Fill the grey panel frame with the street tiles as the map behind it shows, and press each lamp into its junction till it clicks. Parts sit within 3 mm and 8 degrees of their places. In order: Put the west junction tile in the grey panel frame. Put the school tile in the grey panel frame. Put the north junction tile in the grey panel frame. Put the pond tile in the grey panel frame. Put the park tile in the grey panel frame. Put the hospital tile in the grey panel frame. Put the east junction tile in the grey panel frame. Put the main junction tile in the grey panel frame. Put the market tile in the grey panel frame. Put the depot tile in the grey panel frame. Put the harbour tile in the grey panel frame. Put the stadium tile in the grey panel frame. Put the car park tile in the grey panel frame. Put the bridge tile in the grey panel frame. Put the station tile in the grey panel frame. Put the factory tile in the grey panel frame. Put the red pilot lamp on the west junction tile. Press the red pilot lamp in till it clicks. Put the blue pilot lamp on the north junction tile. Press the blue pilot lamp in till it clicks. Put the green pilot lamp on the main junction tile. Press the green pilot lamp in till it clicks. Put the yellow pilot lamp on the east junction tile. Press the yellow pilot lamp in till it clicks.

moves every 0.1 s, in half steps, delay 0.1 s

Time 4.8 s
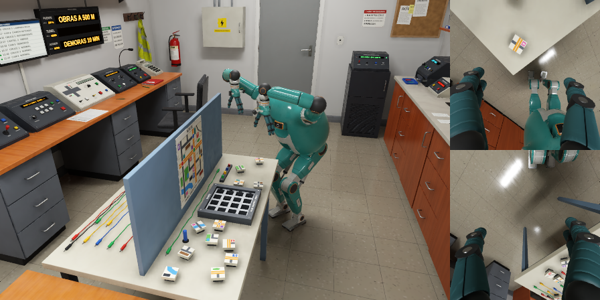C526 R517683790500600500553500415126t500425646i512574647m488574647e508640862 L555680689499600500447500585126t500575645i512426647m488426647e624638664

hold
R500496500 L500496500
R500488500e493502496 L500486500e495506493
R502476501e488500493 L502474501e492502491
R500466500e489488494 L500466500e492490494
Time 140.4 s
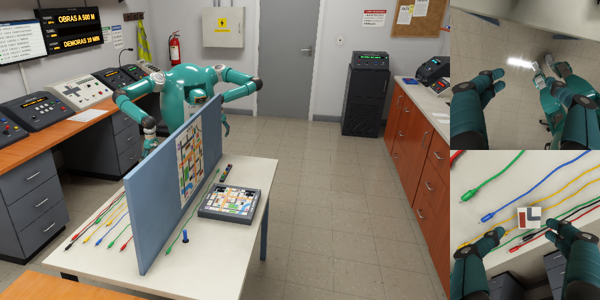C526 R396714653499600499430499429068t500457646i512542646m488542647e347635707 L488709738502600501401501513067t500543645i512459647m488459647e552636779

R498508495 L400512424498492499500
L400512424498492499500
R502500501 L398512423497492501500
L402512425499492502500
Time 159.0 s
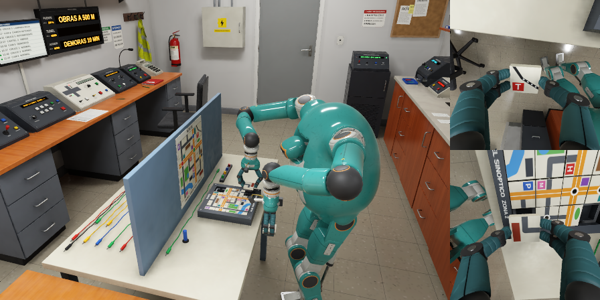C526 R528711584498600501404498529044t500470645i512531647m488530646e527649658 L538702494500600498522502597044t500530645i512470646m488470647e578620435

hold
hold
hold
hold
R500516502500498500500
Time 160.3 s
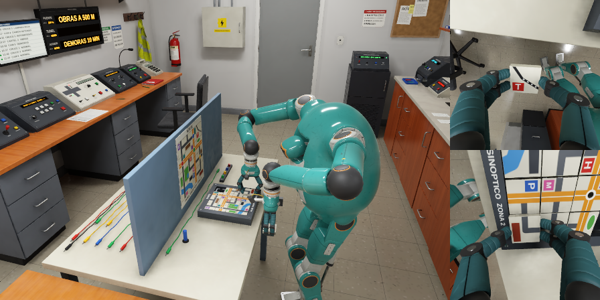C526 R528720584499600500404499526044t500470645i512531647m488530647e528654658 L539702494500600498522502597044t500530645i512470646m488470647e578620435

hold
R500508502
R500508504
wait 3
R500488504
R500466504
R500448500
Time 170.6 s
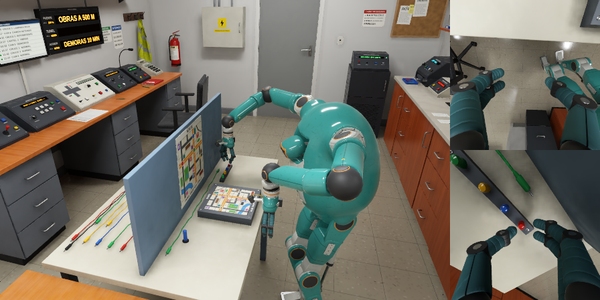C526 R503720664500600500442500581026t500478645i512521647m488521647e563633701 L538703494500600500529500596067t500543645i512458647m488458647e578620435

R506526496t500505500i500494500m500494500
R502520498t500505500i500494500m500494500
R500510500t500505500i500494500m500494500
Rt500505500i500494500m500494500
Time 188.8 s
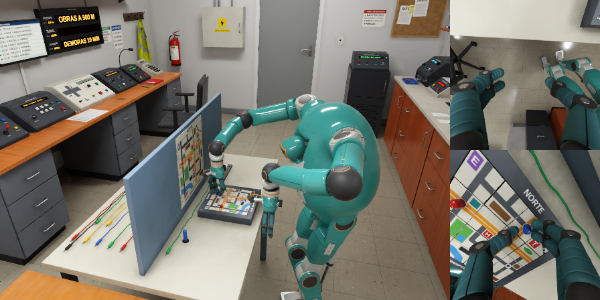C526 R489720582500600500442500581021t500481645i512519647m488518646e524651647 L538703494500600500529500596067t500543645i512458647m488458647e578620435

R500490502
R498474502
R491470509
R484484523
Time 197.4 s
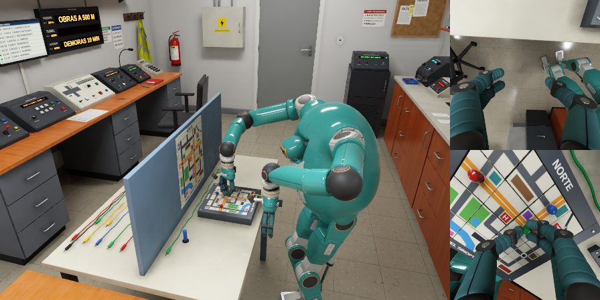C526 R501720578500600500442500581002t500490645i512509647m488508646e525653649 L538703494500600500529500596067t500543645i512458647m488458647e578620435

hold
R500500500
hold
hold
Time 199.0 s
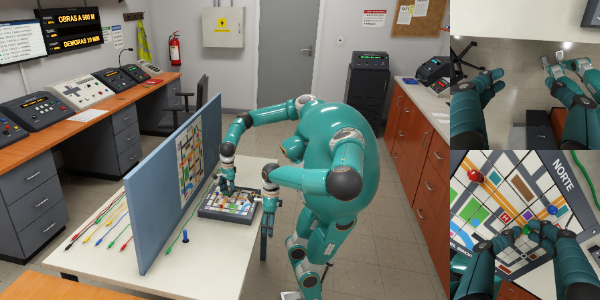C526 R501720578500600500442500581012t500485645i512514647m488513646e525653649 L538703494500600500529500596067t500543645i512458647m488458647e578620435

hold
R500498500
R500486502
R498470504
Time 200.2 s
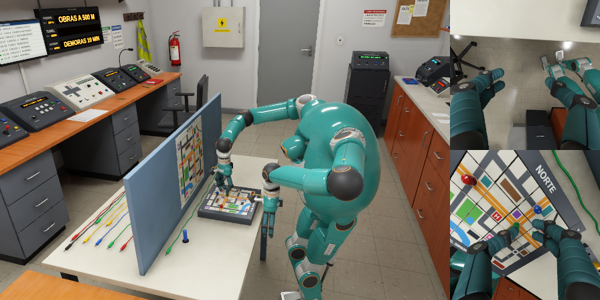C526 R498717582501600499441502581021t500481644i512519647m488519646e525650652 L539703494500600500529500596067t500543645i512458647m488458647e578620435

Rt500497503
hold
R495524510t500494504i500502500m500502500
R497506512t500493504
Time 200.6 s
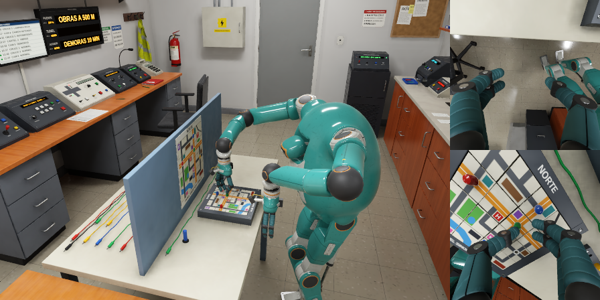C526 R498717582501600498441503581020t500482643i512519647m488519646e525651652 L539703494500600500529500596067t500543645i512458647m488458647e578621435

R497484516t500492504
R501478548t500494503
R502478590t500499501
R504490619t500502499
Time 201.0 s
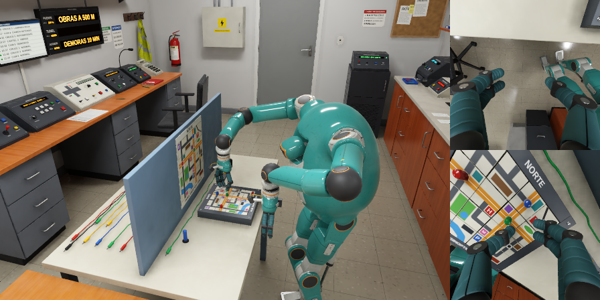C526 R497713589501600500442501581030t500474648i512521647m488521646e526649656 L538703494500600500529500596067t500543645i512458647m488458647e578621435

R503498625t500503498
R502500622t500503498
R502500622
R504500623
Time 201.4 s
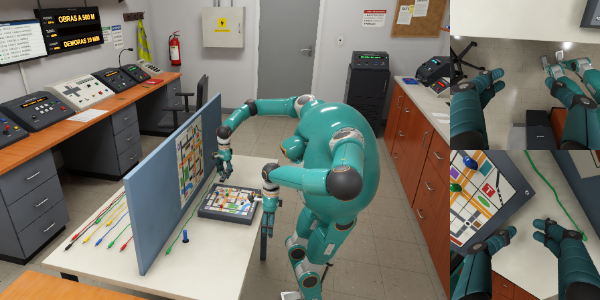C526 R498713616500600500442500581026t500477646i512521647m488521646e536644676 L538703494500600500529500596067t500543645i512458647m488458647e578620435

R504502623
R501514598
R501530568
R502532536
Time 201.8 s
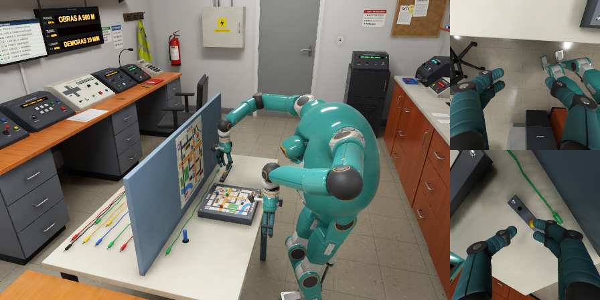C526 R498714639501600500442501581026t500478645i512521647m488521646e548639691 L538703494500600500529500596067t500543645i512458647m488458647e578620435

R499522514
R500512502
hold
R500502498
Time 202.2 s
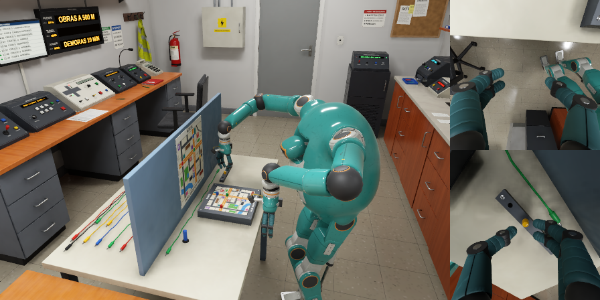C526 R498719642501600500442501581026t500478645i512521647m488521646e550640692 L538703494500600500529500596067t500543645i512458647m488458647e578620435

hold
hold
R500510498t500503500i500498500m500499500
R502522498t500505500i500495500m500496500
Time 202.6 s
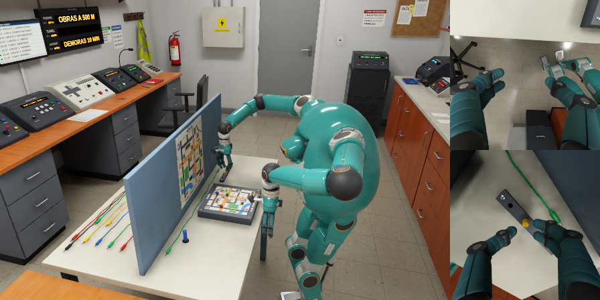C526 R498719642501600500442500581026t500478645i512521647m488521646e550641692 L538703494500600500529500596067t500543645i512458647m488458647e578620435

R502530500t500505500
R500528500t500505500i500495500m500496500
R500520500t500505500i500495500m500496500
R500512500t500505500i500495500m500496500
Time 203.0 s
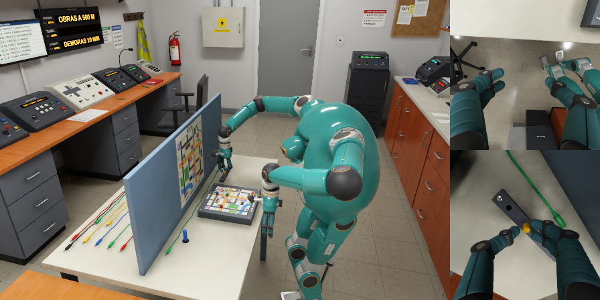C526 R499724642501600500442501581016t500484645i512516647m488517646e550643691 L538703494500600500529500596067t500543645i512458647m488458647e578620435

Rt500505500i500495500m500496500
Rt500505500i500495500m500496500
Rt500505500i500495500m500496500
Rt500501500i500495500m500496500
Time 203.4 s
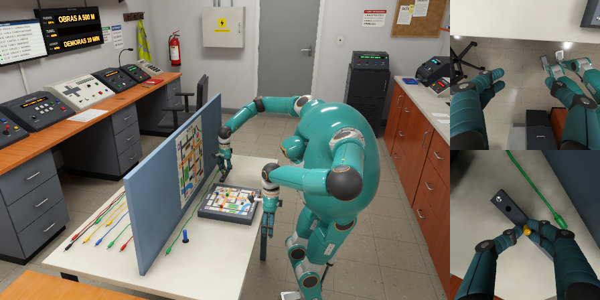C526 R499725642501600500442501581006t500489646i512511647m488513646e550644691 L538703494500600500529500596067t500543645i512458647m488458647e578620435

Rt500502499i500498499m500499500
Rt500506497i500496498m500497499
Rt500510496i500494497m500495498
Rt500511495i500493497m500494497
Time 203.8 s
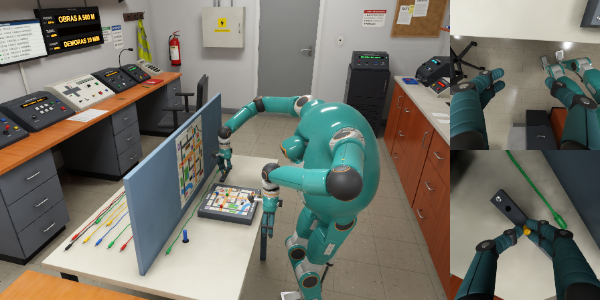C526 R499725642501600500442500581004t500490645i512510647m488512647e550644691 L538703494500600500529500596067t500543645i512458647m488458647e578620435

Ri500492497m500493497
Rt500509496
R500502500m500494498
R500504500
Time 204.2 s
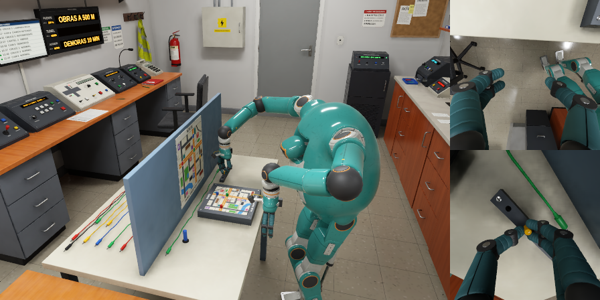C526 R499725642501600500442501581002t500491645i512510647m488511646e550644691 L538703494500600500529500596067t500543645i512458647m488458647e578620435

R500508500
hold
R500504500500500500500
R500490500
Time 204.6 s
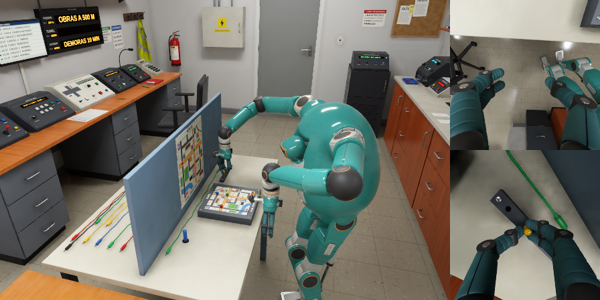C526 R499725642500600500442500581002t500491645i512509646m488511646e550644691 L538703494500600500529500596067t500543645i512458647m488458647e578620435

R500474500
R500452500
R503442492
R513446461
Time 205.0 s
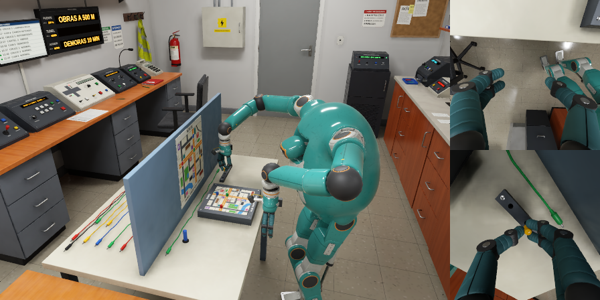C526 R499718641500600500442500581002t500491645i512510647m488511646e550641692 L538703494500600500529500596067t500543645i512458647m488458647e578620435

R523456423
R531474396
R536492384
R538502380
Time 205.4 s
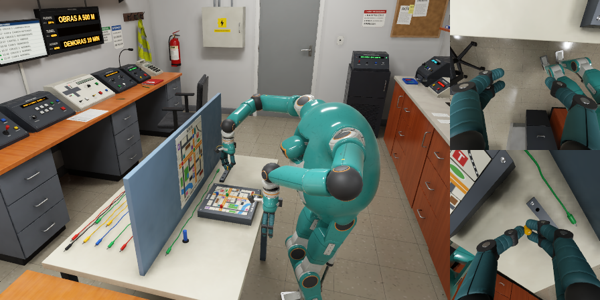C526 R504711624500600500442500581002t500491645i512510647m488511646e546640688 L538703494500600500529500596067t500543645i512458647m488458647e578620435

R538502380
R538500380e446522418
R538502384
R531512406
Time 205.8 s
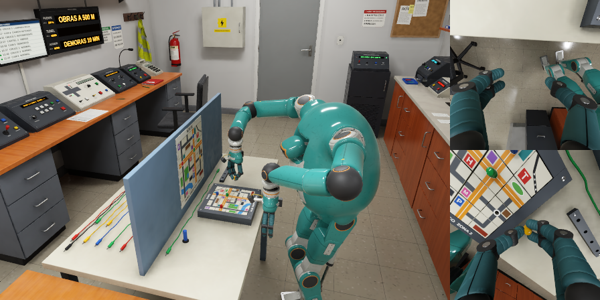C526 R512711599500600500442500581002t500491645i512510647m488511646e534646673 L538703494500600500529500596067t500543645i512458647m488458647e578620435

R521522433
R510522467
R503518490
hold
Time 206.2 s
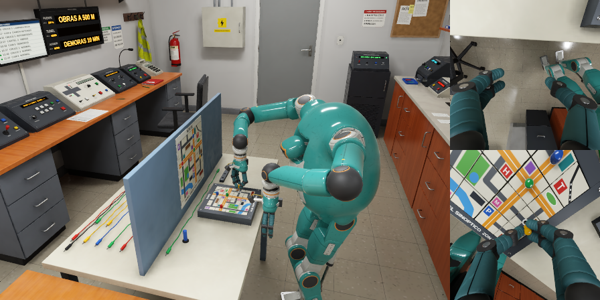C526 R516714587500600500442500581002t500491645i512510647m488511646e528651660 L538703494500600500529500596067t500543645i512458647m488458647e578620435

R500504502
hold
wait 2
R500502500
R502506498
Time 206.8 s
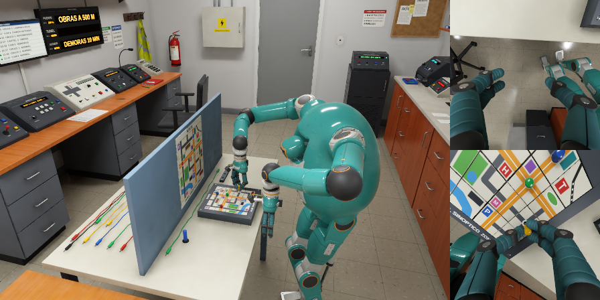C526 R516715587500600500442500581002t500491645i512510647m488511646e529651661 L538703494500600500529500596067t500543645i512458647m488458647e578620435

R502508496
R500508498
R500506500
R500506500
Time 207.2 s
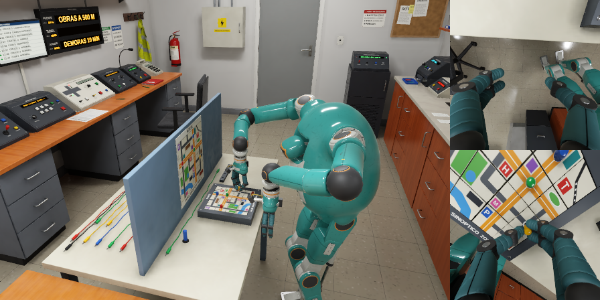C526 R516717586500600500442500581002t500491645i512510647m488511646e529652660 L538703494500600500529500596067t500543645i512458647m488458647e578620435

R500504498
R500504500
R500506500
R500508500
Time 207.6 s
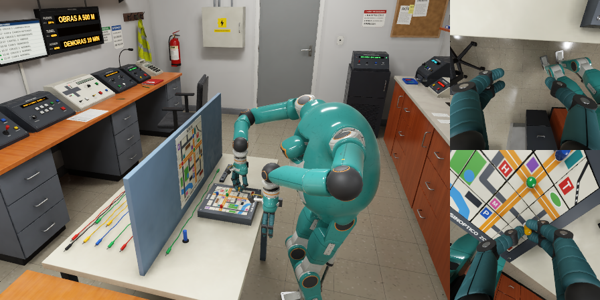C526 R516718586500600500442500581002t500491645i512510647m488511646e529653660 L538703494500600500529500596067t500543645i512458647m488458647e578620435

R500508500
R500506500
R500506500t500508497i500491496m500493497
Rt500509496i500492497m500494498
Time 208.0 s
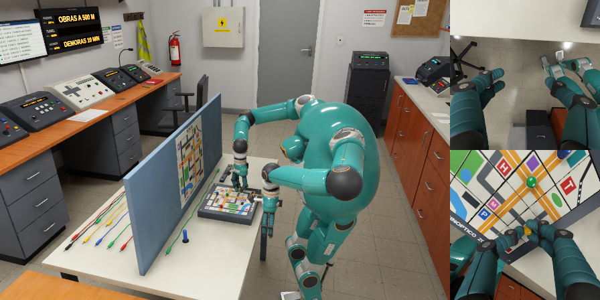C526 R516720586500600500442500581002t500491645i512510647m488511646e529654660 L538703494500600500529500596067t500543645i512458647m488458647e578620435

hold
hold
Rt500507496i500494497m500496498
Rt500500499i500500499m500501499
Rt500492500i500507500m500506500
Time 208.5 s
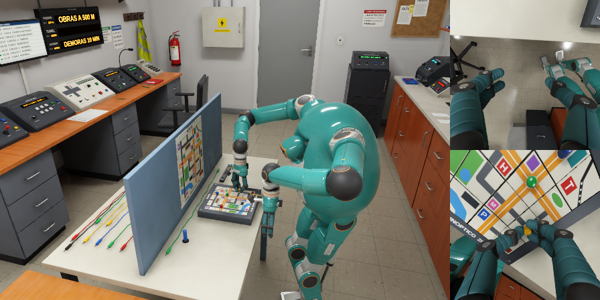C526 R516720586500600500442500581002t500491645i512509646m488511646e529654660 L538703494500600500529500596067t500543645i512458647m488458647e578620435

Rt500489501i500509501m500508501
Rt500489501i500510501m500508501
Rt500494500i500506500
Rt500498500i500502500m500502500
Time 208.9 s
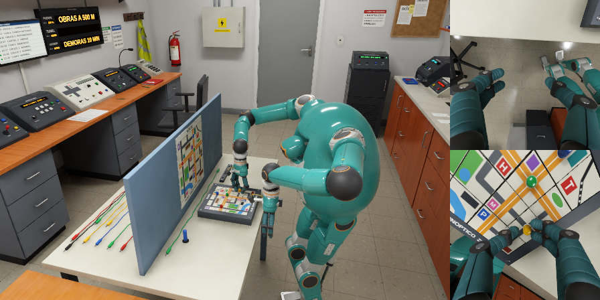C526 R516720586500600500442500581021t500480646i512518647m488518647e529654660 L538703494500600500529500596067t500543645i512458647m488458647e578620435

hold
R500490500
R500472502
R493470510
R482482525
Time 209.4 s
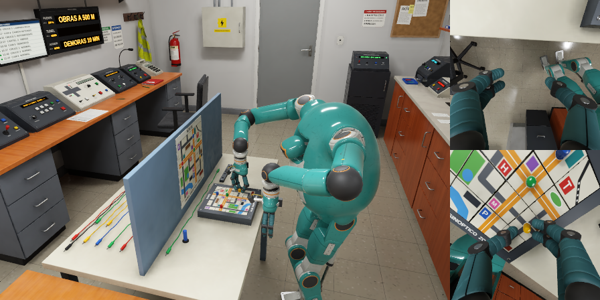C526 R516717587500600500442500581023t500480645i512519647m488519646e529652660 L538703494500600500529500596067t500543645i512458647m488458647e578620435

R480500529
R489514517
R496522506
R498526502
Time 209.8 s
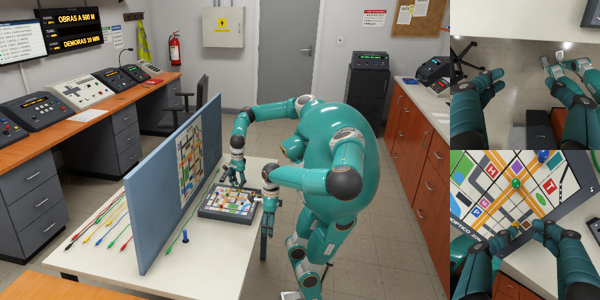C526 R513716591500600500442500581022t500480645i512519647m488519646e530651664 L538703494500600500529500596067t500543645i512458647m488458647e578620435

R500530504
hold
R497526508t500498503
Rt500497503
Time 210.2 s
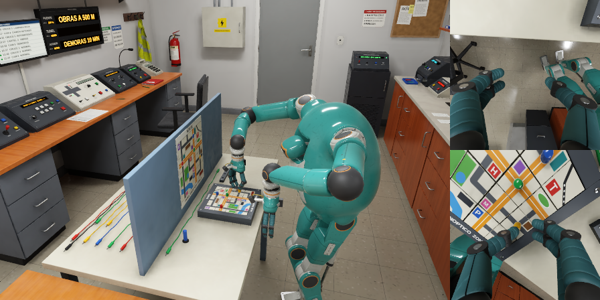C526 R513717590501600498441502581020t500482643i512519647m488519646e530651664 L539703494500600500529500596067t500543645i512458647m488458647e578620435

hold
R497512510t500485503i500510500m500510500
R499486514t500473503i500518500m500518500
R511464537t500466501i500522500m500521500
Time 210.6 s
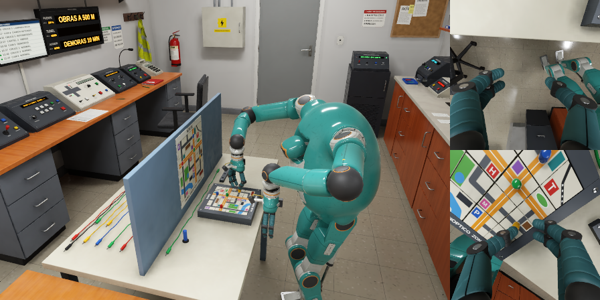C526 R513717591501600499442502581030t500476645i512523647m488523647e530651664 L538703494500600500529500596067t500543645i512458647m488458647e578621435

R525448574t500478499
R539458605t500495499m500509500
R544474619t500505500
R542480621t500507500
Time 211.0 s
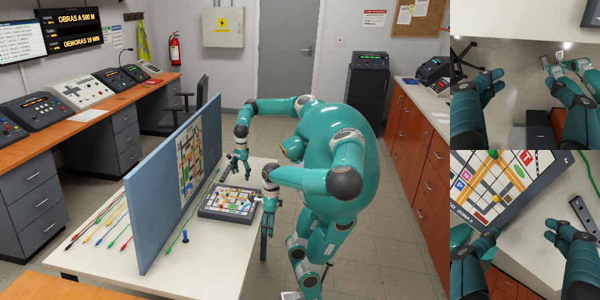C526 R519708608500600500442500581073t500451646i512541647m488541647e537644678 L538703494500600500529500596067t500543645i512458647m488458647e578620435

R542482621
R537484605
R529488580
R517494549
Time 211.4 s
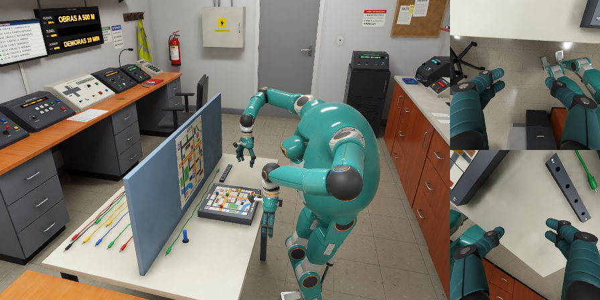C526 R527704632500600500442500581068t500457646i512542647m488542647e557632698 L538703494500600500529500596067t500543645i512458647m488458647e578620435

R507498521
hold
hold
hold
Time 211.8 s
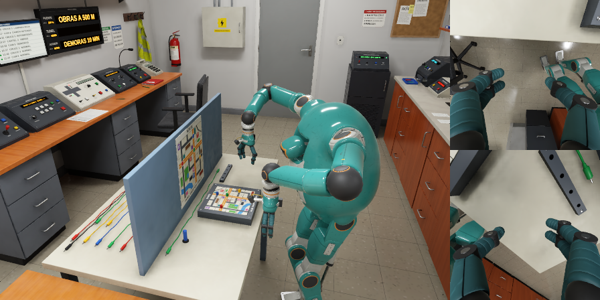C526 R529703636500600500442500581068t500457646i512542647m488542647e563628701 L538703494500600500529500596067t500543645i512458647m488458647e578620435

hold
hold
hold
hold
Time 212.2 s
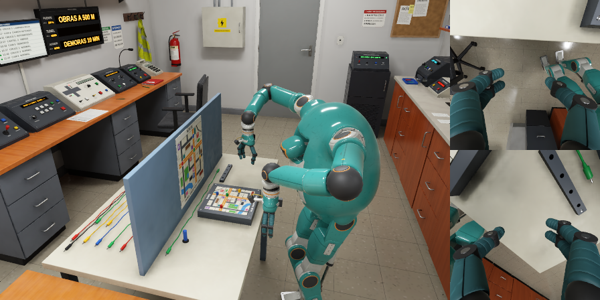C526 R529703636500600500442500581068t500457646i512542647m488542647e563628701 L538703494500600500529500596067t500543645i512458647m488458647e578620435

hold
hold
hold
hold
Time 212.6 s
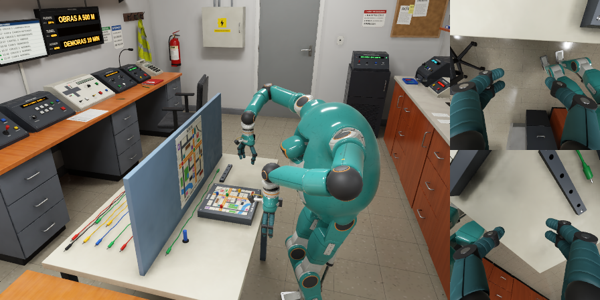C526 R529703636500600500442500581068t500457646i512542647m488542647e563628701 L538703494500600500529500596067t500543645i512458647m488458647e578620435

done
